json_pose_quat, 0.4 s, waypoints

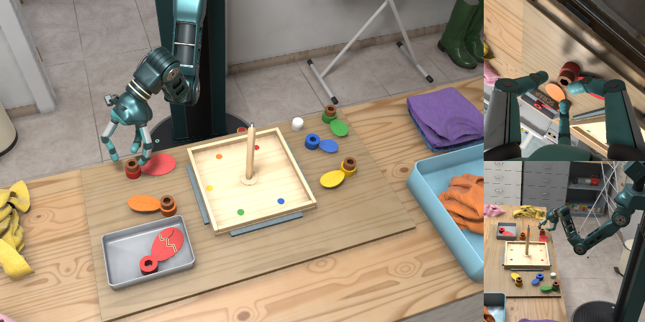R 530 -218 78, 44 -17 -88, -11 97 -24, 46, tips 0 -39 153, 14 8 137, -34 19 152. Camera 1278 -95 966, -61 13 -78, 18 98 3
{"arm": {"position": [0.530, -0.218, 0.078], "rotation": [0.222, -0.079, 0.966, -0.106], "gripper": 0.046, "thumb": [0.000, -0.039, 0.153], "index": [0.014, 0.008, 0.137], "middle": [-0.034, 0.019, 0.152]}}

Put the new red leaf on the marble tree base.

{"arm": {"position": [0.531, -0.219, 0.032], "thumb": [0.000, -0.039, 0.152], "index": [0.013, 0.008, 0.137], "middle": [-0.034, 0.020, 0.152]}}
